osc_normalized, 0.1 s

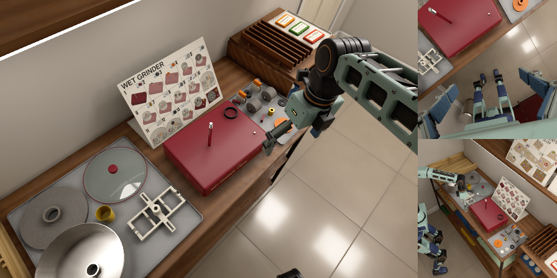R 463 -83 366, 0 0 -100, 0 -100 0, 138. Base. Camera 231 276 926, 48 -24 -84, -39 -92 4

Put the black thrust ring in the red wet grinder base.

[0.000, 0.001, 0.000, 0.000, 0.000, 0.000, -1.00, 0.000, 0.000, 0.000]
